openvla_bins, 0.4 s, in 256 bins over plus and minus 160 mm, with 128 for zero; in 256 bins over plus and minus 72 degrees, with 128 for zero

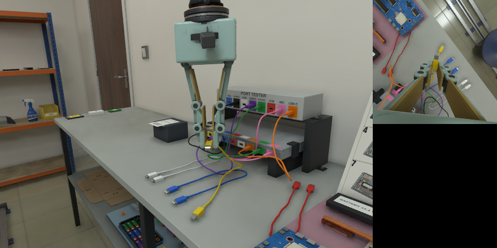R 52 28 572, 5 97 24, -98 0 21, 14. Camera 343, -4 -97 -25

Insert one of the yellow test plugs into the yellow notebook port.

128 81 176 126 65 112 0
